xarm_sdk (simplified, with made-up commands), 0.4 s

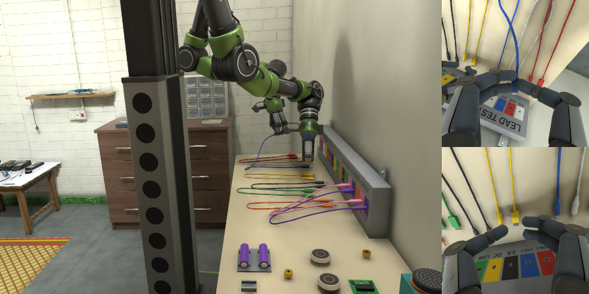R 370 54 847, 0 -1 -100, 4 100 -1, 21, tips 0 -20 130, 12 18 130, -12 18 131. L 269 193 908, 18 -17 -97, -35 91 -23, 2, tips 0 10 125, 12 -7 130, -12 -11 130. Base. Camera 321 -1067 1225, -21 94 -27, 98 20 -5
right.set_servo_cartesian([370.2, 53.8, 847.0, -179.5, 0.1, 177.9])
right.set_gripper_position(140)
right.move_thumb(0.0, -19.6, 129.7)
right.move_index(11.5, 18.1, 130.5)
right.move_middle(-11.5, 18.3, 130.9)
left.set_servo_cartesian([269.1, 193.2, 908.5, -166.9, 5.8, -157.8])
left.set_gripper_position(12)
left.move_thumb(0.0, 9.8, 124.6)
left.move_index(11.5, -6.7, 130.2)
left.move_middle(-11.5, -11.4, 130.2)
base.move(0.0, 0.0, 0.0)

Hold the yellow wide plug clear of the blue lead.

right.set_servo_cartesian([364.3, 54.0, 805.8, -179.7, -0.3, 177.6])
right.move_thumb(0.0, -19.7, 129.7)
right.move_index(11.5, 18.2, 130.4)
right.move_middle(-11.5, 18.4, 130.8)
left.set_gripper_position(0)
left.move_thumb(0.0, -6.4, 113.1)
left.move_index(11.5, 8.6, 118.8)
left.move_middle(-11.5, 6.3, 119.0)
base.move(0.1, 0.0, 0.0)
